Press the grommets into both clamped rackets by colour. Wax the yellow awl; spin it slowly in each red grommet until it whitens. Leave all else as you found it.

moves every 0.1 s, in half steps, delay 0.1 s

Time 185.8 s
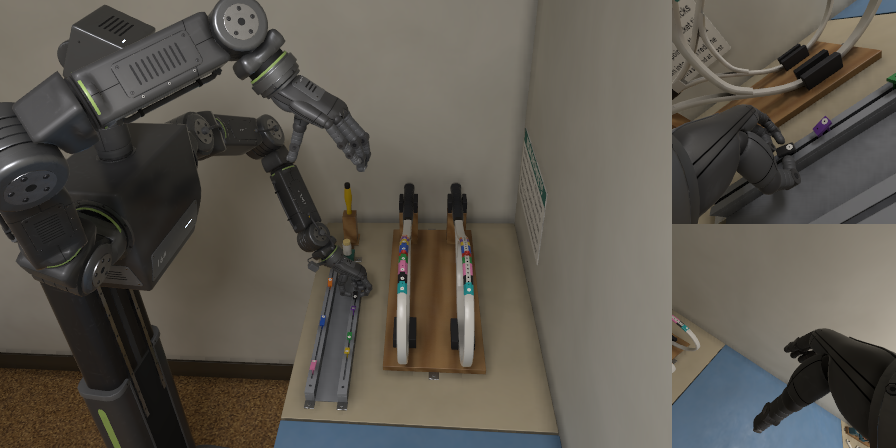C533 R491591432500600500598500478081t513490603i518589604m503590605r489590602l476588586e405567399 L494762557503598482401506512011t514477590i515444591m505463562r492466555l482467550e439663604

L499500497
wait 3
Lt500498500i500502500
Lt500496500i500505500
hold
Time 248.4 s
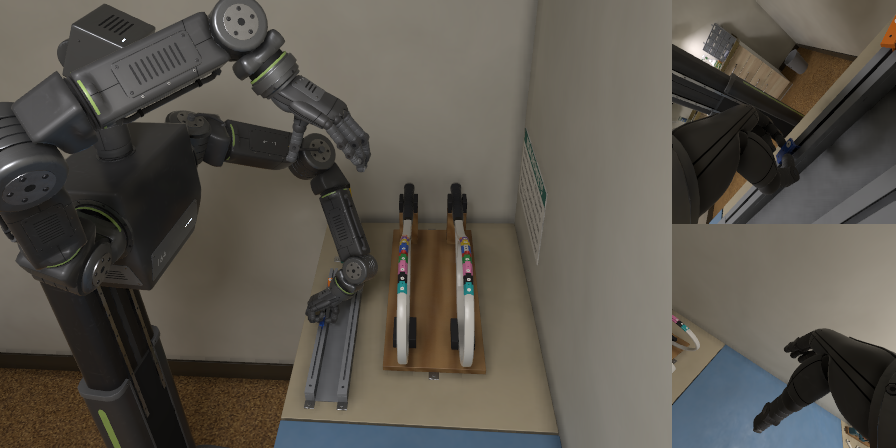C533 R491591432500600500598500478081t513490603i518589604m503590605r489590602l476588586e405567399 L471762533492598484599506486004t515474590i515451591m505464562r492466555l482467550e472663572

L497496501t501495499i501505499m500500497r500500498l501500498
L497490501m500500497r500500498l500500498
L499482502i501505498r500500498
L500474500t500495498i501506497m500500497r500500498l500500498
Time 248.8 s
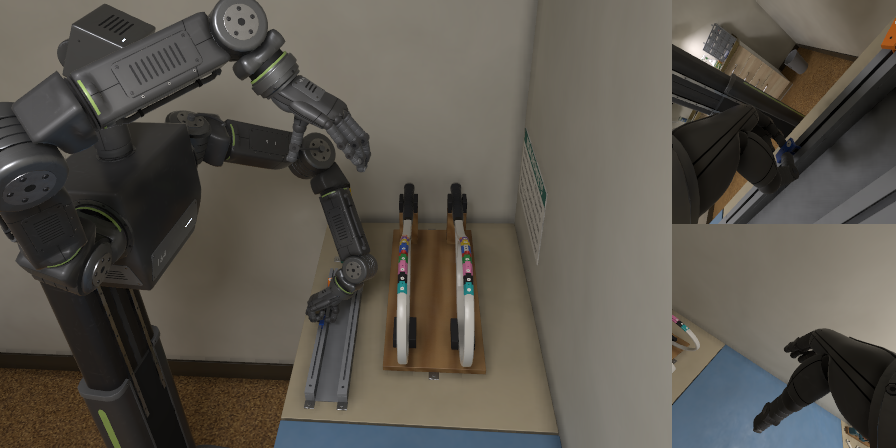C533 R491591432500600500598500478081t513490603i518589604m503590605r489590602l476588586e405567399 L471762533492598484599506486002t515473590i516452592m505463558r492466552l482467547e472662572

L502456501500494500500r500500498
L504434499499486497500e499456538
L513402500500462494500t501494498m500500498r500500498l500499498e489432564
L522376499500436489500e471416590
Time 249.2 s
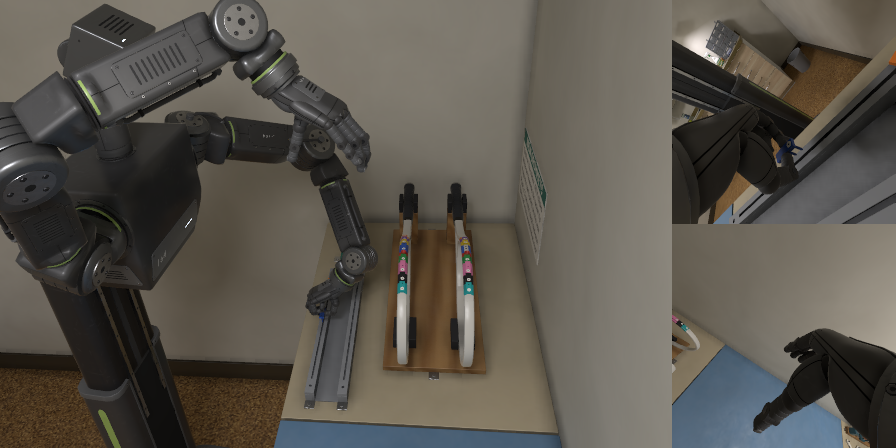C533 R491591432500600500598500478081t513490603i518589604m503590605r489590602l476588586e404567399 L472755533494598483599505490002t515473590i516453591m505463555r492466550l482467545e472658575

L533358497502410484500e450408607
L540352495505392481500m500499499r500499499l500499499e435410606
L550354493508382479500e429416595
L558358492511378481500
